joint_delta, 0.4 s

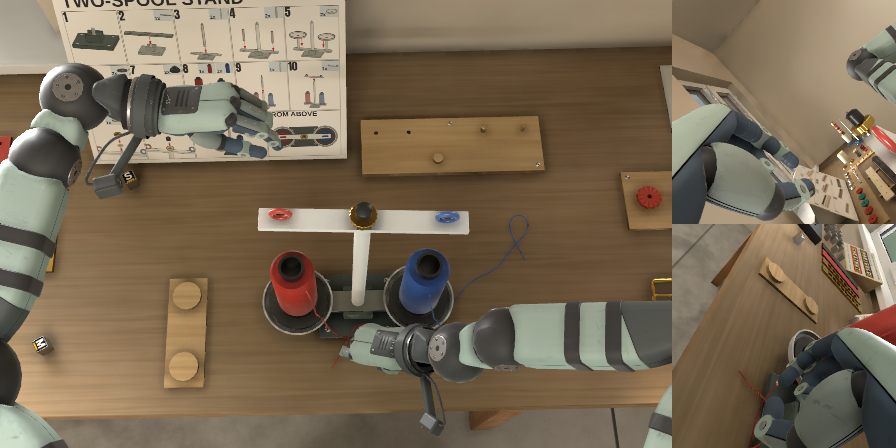R joints 106 29 53 123 22 14 -77, 380 -8 856, 0 0 -100, 33 94 0, 5, tips 14 26 90, 15 53 92, 5 36 62, -8 34 55. L joints 104 41 81 63 -3 -75 -74, 555 111 1188, -13 -71 -69, -1 70 -72, 6, tips 13 -26 104, 13 -52 105, 5 -37 63, -8 -34 56. Torso joints 718. Base. Camera 191 34 1935, 35 0 -94, -1 -100 -1

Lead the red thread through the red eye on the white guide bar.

R371394502382478625569501t500500500i500500500m500500499r500500500 L501501500503500502500501t500500500i500500500m500500500r500500500 B500500500
